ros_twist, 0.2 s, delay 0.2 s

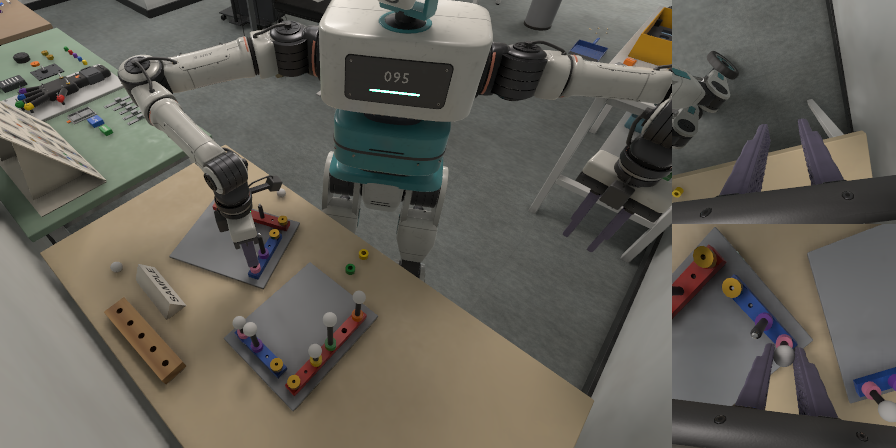R 391 -271 85, 0 0 -100, 85 53 0, 25. L 309 400 227, 0 0 -100, 60 80 0, 37. Base. Camera 837 20 804, -62 -13 -77, -20 98 0

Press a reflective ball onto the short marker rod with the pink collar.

right_twist: {linear: {x: -0.002, y: -0.006, z: -0.025}, angular: {x: 0.00, y: 0.00, z: 0.00}}
right_gripper: {position: 0.000}
left_twist: {linear: {x: 0.000, y: 0.000, z: 0.000}, angular: {x: 0.00, y: 0.00, z: 0.00}}
left_gripper: {position: 0.037}
cmd_vel: {linear: {x: 0.000, y: 0.000}, angular: {z: 0.00}}
